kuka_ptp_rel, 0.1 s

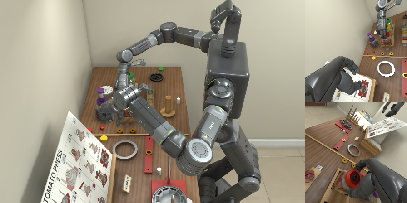R joints 83 34 -94 83 115 -57 -55, 476 -67 140, 0 -1 -100, -7 100 -1, 59, tips 15 10 124, 24 84 125, 7 84 125, -10 40 66, -21 39 59. L joints 88 79 -67 111 98 -73 -1, 418 330 334, 0 0 -100, -82 57 0, 26, tips 14 -26 124, 24 -67 125, 6 -67 125, -10 -40 66, -22 -39 60. Torso joints 386. Base. Camera 112 1220 1191, 13 -77 -63, -99 -17 0

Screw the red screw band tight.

R: PTP_REL {A1 -0.39, A2 -2.59, A3 1.03, A4 -4.16, A5 0.83, A6 -5.86, A7 -7.50}
R: GRIP(40.5)
R: SET_thumb({thumb_x 0.1, thumb_y 0.9, thumb_z 0.0})
R: SET_index({index_x -0.5, index_y 2.1, index_z 0.0})
R: SET_middle({middle_x -0.5, middle_y 1.9, middle_z 0.0})
L: PTP_REL {A1 0.01, A2 0.02, A3 0.03, A4 0.07, A5 -0.01, A6 -0.02, A7 0.05}
L: GRIP(26.2)
